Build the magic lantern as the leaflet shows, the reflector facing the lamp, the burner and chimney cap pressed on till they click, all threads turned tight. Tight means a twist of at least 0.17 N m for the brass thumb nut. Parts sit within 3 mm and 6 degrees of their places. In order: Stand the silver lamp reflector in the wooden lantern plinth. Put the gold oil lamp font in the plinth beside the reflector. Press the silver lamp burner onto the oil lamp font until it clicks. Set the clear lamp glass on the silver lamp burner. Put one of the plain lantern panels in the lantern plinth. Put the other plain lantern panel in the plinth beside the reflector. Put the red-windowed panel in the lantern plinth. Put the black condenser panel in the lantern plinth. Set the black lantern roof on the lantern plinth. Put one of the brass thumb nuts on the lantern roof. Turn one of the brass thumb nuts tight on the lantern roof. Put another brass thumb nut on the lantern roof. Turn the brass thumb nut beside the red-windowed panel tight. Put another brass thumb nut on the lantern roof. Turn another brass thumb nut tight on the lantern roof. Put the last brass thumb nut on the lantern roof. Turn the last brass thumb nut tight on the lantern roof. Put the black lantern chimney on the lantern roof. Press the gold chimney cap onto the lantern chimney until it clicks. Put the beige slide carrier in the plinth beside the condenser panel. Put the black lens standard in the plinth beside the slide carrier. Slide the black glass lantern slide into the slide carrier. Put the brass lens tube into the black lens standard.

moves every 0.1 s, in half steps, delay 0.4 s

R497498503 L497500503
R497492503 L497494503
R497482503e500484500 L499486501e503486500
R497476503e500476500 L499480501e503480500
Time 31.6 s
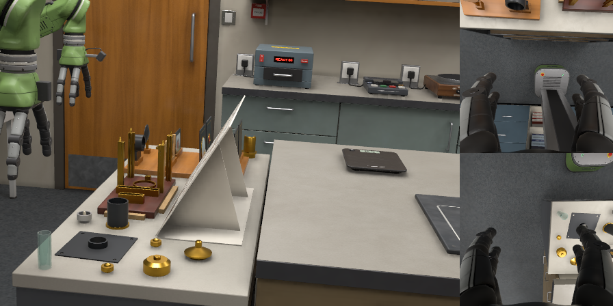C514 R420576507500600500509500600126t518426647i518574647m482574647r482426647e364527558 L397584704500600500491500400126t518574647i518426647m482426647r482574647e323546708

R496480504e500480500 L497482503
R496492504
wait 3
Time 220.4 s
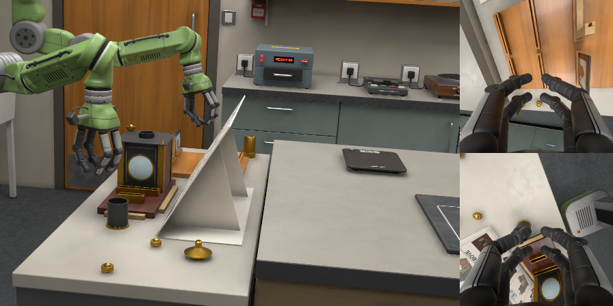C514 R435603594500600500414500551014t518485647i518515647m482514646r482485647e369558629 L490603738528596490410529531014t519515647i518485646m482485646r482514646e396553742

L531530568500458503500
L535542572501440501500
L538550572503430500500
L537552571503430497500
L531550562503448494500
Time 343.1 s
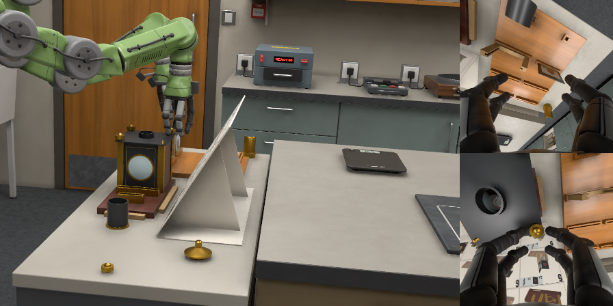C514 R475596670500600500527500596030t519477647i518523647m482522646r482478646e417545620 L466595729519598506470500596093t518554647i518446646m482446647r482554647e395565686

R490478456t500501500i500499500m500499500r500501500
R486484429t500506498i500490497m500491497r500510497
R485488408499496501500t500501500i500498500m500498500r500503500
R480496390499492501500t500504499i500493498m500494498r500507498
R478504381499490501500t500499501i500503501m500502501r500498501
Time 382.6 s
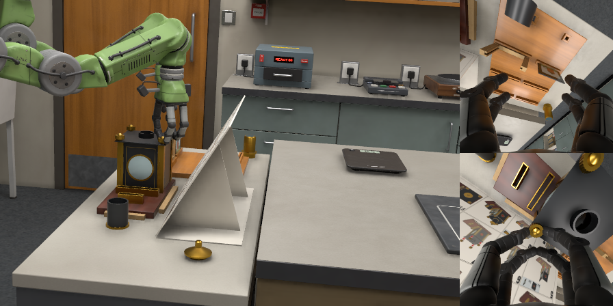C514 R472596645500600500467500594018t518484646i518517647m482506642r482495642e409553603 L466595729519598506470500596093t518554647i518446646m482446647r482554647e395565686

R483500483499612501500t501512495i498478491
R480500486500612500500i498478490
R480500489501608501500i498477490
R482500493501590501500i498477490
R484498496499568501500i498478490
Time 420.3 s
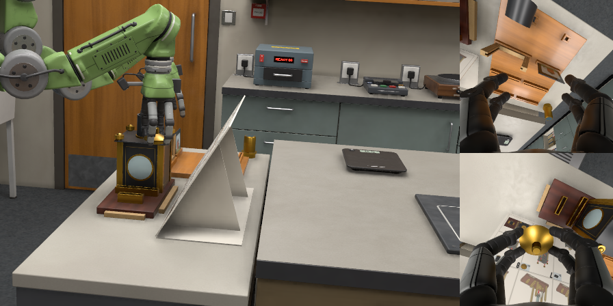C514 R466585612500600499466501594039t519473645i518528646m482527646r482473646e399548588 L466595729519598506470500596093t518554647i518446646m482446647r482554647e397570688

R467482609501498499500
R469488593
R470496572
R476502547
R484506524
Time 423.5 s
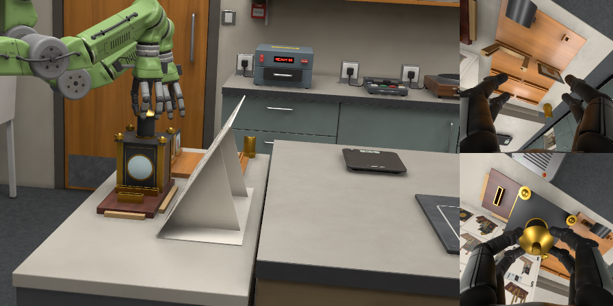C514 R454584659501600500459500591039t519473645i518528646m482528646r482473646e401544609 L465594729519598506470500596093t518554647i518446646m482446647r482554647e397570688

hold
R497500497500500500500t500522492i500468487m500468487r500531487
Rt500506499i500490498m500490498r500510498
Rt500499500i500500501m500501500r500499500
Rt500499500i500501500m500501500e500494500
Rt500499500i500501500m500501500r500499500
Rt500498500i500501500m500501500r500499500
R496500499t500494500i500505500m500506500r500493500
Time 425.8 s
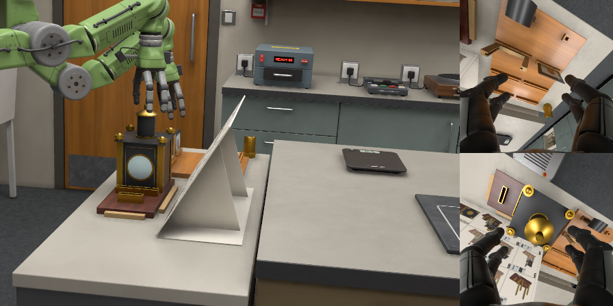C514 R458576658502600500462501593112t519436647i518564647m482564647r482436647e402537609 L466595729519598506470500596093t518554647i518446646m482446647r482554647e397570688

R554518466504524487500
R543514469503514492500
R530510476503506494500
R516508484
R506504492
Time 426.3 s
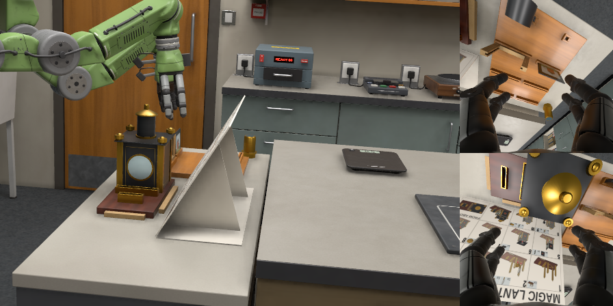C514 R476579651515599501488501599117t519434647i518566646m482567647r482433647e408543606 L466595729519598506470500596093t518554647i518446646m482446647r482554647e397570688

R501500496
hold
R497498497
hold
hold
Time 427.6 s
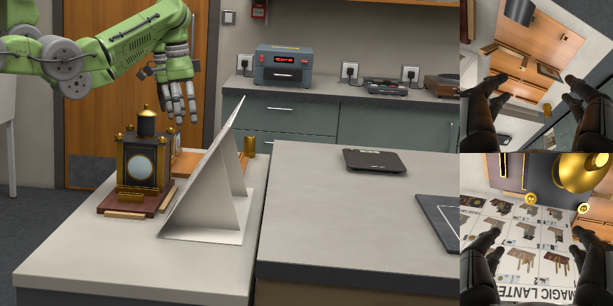C514 R480581649517599502491499600117t519434647i518567646m482567647r482433647e408544609 L465594731519598506470499596093t518554647i518446646m482446647r482554647e396570692

B482548500
B481551499
B480554499
B480555500
B479556500
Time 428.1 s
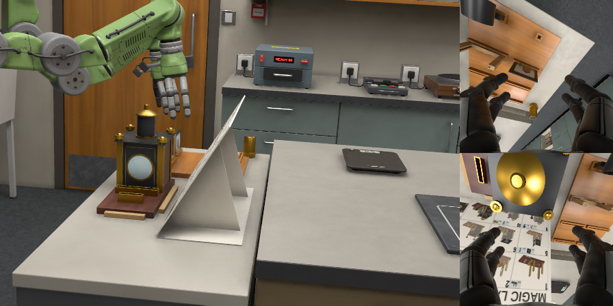C514 R474581671517599502490500600117t519434647i518567646m482567647r482433647e402544632 L459595753519598506470500596093t518554647i518446646m482446647r482554647e390570715

B479555500
B480553500
B481551500
B482548500
B484544500
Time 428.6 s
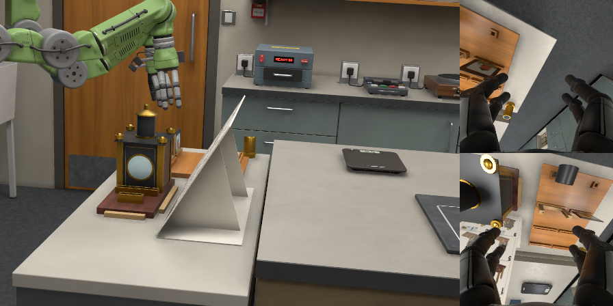C514 R466581702517599502491500600117t519434647i518567646m482567647r482433647e394544663 L451595784519598506471500596093t518554647i518446646m482446647r482554647e381570746

B486538500
B488532500
B491526500
B494519499
B496511500
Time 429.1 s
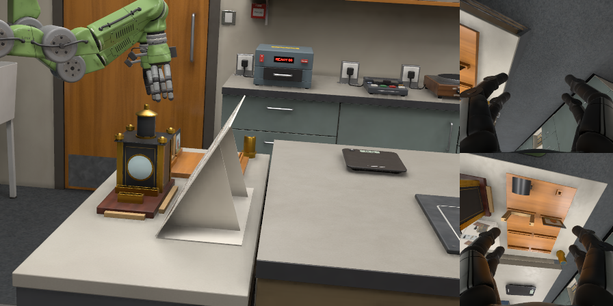C514 R458581729517599502491500600117t519434647i518567646m482567647r482433647e387544689 L443595811519598506471500596093t518554647i518446646m482446647r482554647e374570772

hold
hold
hold
hold
hold
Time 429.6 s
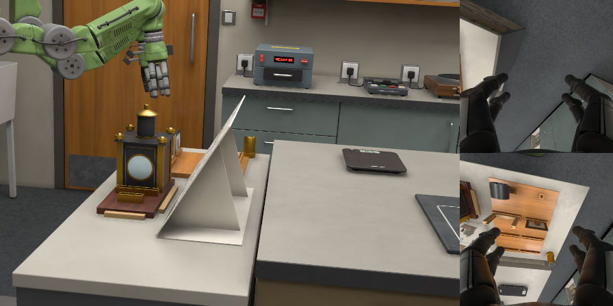C514 R456581741517599502491500600117t519434647i518567646m482567647r482433647e384544698 L441595823519598506471500596093t518554647i518446646m482446647r482554647e372570781

R496500501
R499504490
R501512476500502500500
R506528458500506500500
R509542441500510500500
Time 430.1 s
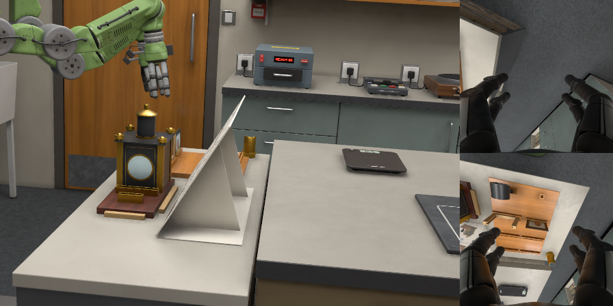C514 R456581740517599502491500600117t519434647i518567646m482567647r482433647e384544698 L441595822519598506471500596093t518554647i518446646m482446647r482554647e372570781

R510554425500518500500
R513560417500524500500
R513556422500522500500
R511546435499516499500
R506534455499508499500
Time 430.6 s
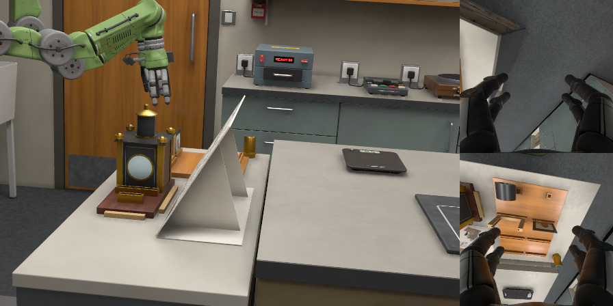C514 R457588730517599501497500600117t519434647i518567646m482567647r482433647e383551691 L441595822519598506471500596093t518554647i518446646m482446647r482554647e372570781

R503518472
R500508486
hold
hold
hold
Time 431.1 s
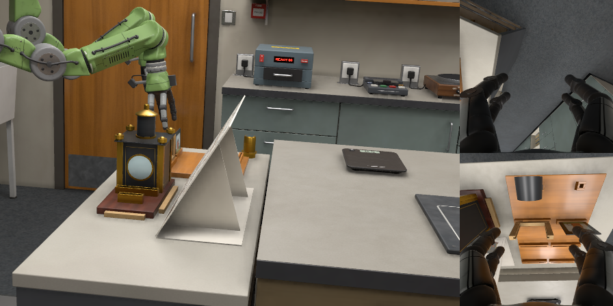C514 R461601713517599498511500599117t519434647i518567646m482567647r482433647e381558684 L441595822519598506471500596093t518554647i518446646m482446647r482554647e372570781

R500508497e506514500 Le507508504
R501520493e506518500
R501538493e501514496
R501548496t500502500i500497500m500498500r500502500
R499542496t500504501i500494502m500496501r500505501 L497498497
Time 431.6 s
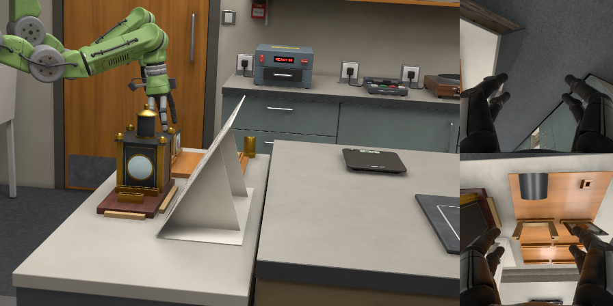C514 R461603712517598498511500599117t519434647i518567646m482567647r482433647e381559684 L441595822519598506471500596093t518554647i518446646m482446647r482554647e372571781

R497526497t500510502i500485503m500486503r500514503
R497512497t500501500i500497500m500498500r500502500
Rt500505501i500491501m500492501r500508501
R499500499t500495499i500508498m500505498r500494498
R499500499501500501500t500499499i500502499r500496499
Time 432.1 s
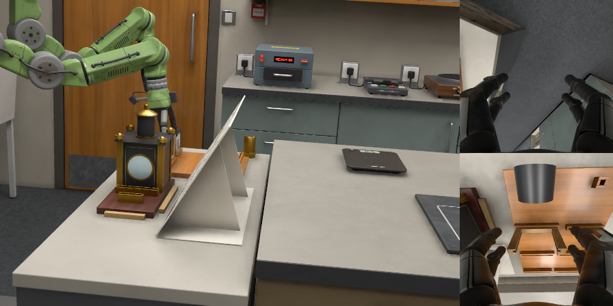C514 R462613711517599498511500599105t519439648i518560648m482561648r482439648e380563683 L441595822519598506471500596093t518554647i518446646m482446647r482554647e373571781

Rt500504499i500497499r500496499
Rt500512499i500490499
Rt500512500i500490500
Rt500499500i500499500m500496501r500503500
Rt500502501i500493501m500486502r500513502
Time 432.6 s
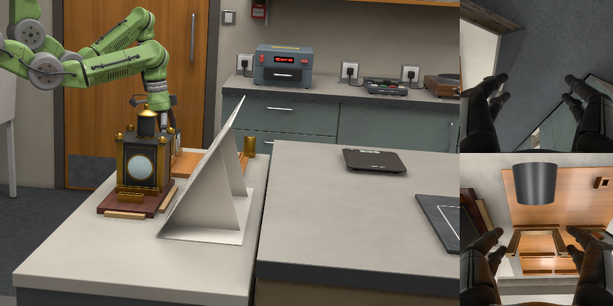C514 R462614711516599498511500599102t519440647i518558647m482563647r482438647e381563683 L441595822519598506471500596093t518554647i518446646m482446647r482554647e373571781

Rt500497500i500497500m500496500r500503500
Rt500504499m500503499r500498499
Rt500499499i500496499m500496500r500504500
Rt500508500i500484499m500482501r500518501
Rt500516500i500473496m500469500r500530500
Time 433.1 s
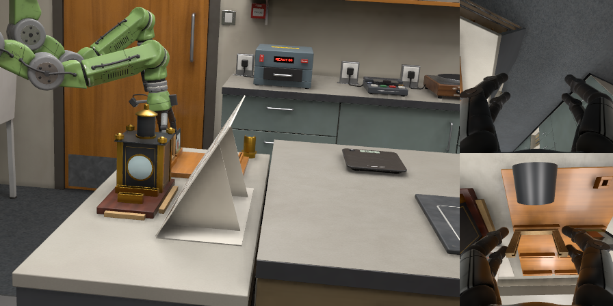C514 R462614711516599498511500599083t519448647i518547647m482559647r482442648e381563683 L441595822519598506471500596093t518554647i518446646m482446647r482554647e373571781

Rt500517499i500476496m500468499r500531499
Rt500510499i500486497r500531499
Ri500496499
Rt500487500i500527503m500488499r500512499
Rm500486499r500514499
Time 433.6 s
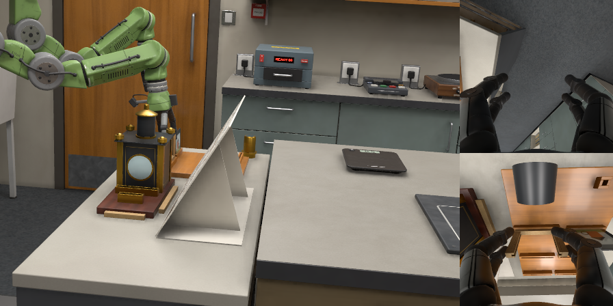C514 R462614711516599498511500599040t519465646i518521643m482557647r482443647e381563683 L441595822519598506471500596093t518554647i518446646m482446647r482554647e373571781

Rt500490500i500522502m500484499r500516499
Rm500482499r500518499
Rm500480500r500520500
Rm500478500r500522500
Rm500476500r500524500
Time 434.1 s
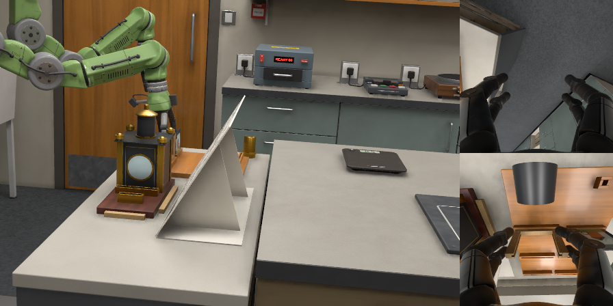C514 R462614711516599498511500599074t519454646i518544646m482557645r482442645e381563683 L441595822519598506471500596093t518554647i518446646m482446647r482554647e373571781

Rm500474500r500526500
Rm500472500r500528500
Rm500470499r500530499
Rm500468499r500532499
Rm500466499r500534499
Rm500465499r500536499
Rm500463498r500537498
Rm500461497r500539497
Rm500459497r500541497
Rm500457496r500542496
Rm500455496r500544496
Rm500454495r500546495
Rm500452494r500548494
Rm500451493r500549493
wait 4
R499496499
R499488499
R497480497
R497468497
R499458496
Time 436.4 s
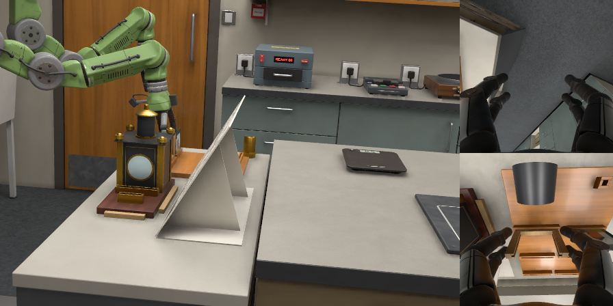C514 R462614711516599498511500599077t519453646i518547647m482557646r482443646e381563683 L441595822519598506471500596093t518554647i518446646m482446647r482554647e373571781

R506448483500496500500
R514440466499490501500
R524430448499482501500
R531422429500476503500
R533420417499468504500
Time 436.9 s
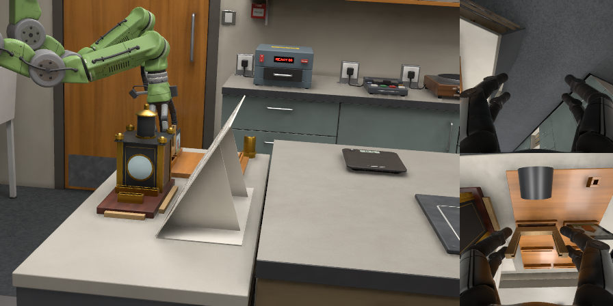C514 R463605709517599498510500599077t519453646i518547647m482557646r482443646e382560683 L441595822519598506471500596093t518554647i518446646m482446647r482554647e373571781

R531420412499458504500
R529422410499448504500
R524424408499440504500
R517426404500432503500
R512430401501428501500
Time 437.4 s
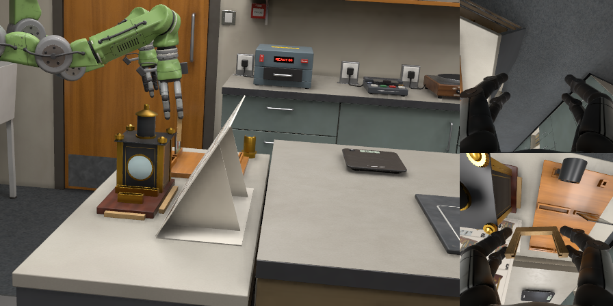C514 R471584691514599502483500598078t519453646i518547647m482557646r482443646e390547675 L441595822519598506471500596093t518554647i518446646m482446647r482554647e372571781

R503434395500426500500
R490442394501428499500
R473458397503438497500
R458476404503446497500e485478450
R441500415501454499500e472502460
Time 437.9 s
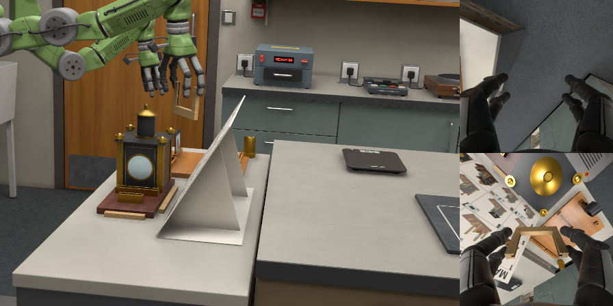C514 R476565664508599510427499568078t519453646i518547647m482557646r482443646e398527662 L441595822519598506471500596093t518554647i518446646m482446647r482554647e372571781

R429522429501462499500e459520470
R424548446503468500500e448538481
R427568463503474500500
R445574479500482500500
R467572490500488500500
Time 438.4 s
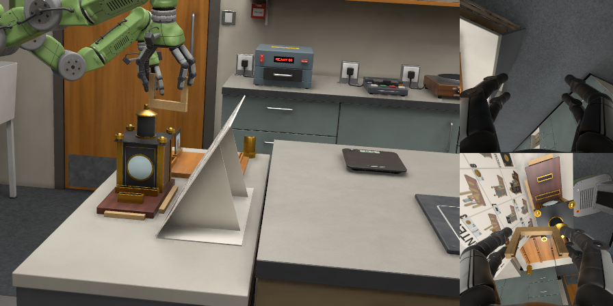C514 R464561639504599516403500526078t519453646i518547647m482557646r482443646e390523650 L441594822519598506471500596093t518554647i518446646m482446647r482554647e372571781

R486576497
R494578500
R497578500
R497576500
R497570500
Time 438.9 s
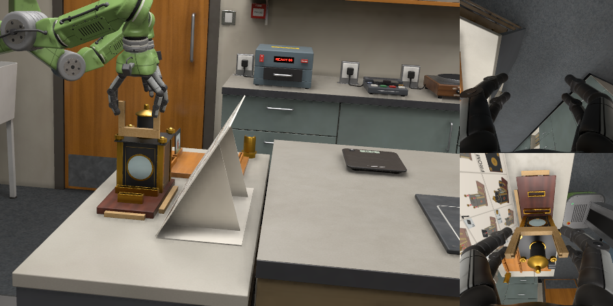C514 R452581634502598517401500510078t519453646i518547647m482557646r482443646e380537649 L441594822519598506471500596093t518554647i518446646m482446647r482554647e373571781

R497560500
R497546500
R497528500
R497512500
hold
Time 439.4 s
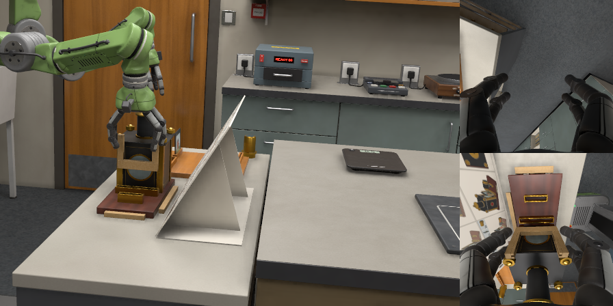C514 R452601634502598518401500510078t519453646i518547647m482557646r482443646e378549649 L441594822519598506471500596093t518554647i518446646m482446647r482554647e373571781

hold
R497498500
hold
hold
R500504500
R499510501499498501500
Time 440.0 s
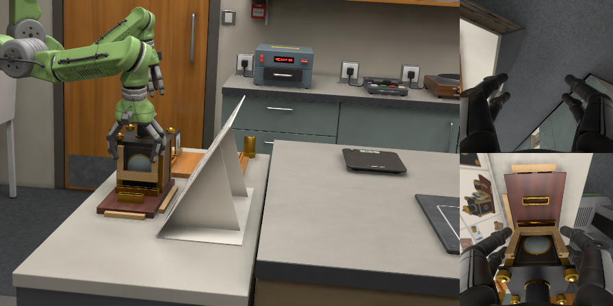C514 R451605634502598517401500510078t519453646i518547647m482557646r482443646e378551649 L441594822519598506471500596093t518554647i518446646m482446647r482554647e373571781

R499514501
R497516500
R497510500
hold
hold
hold
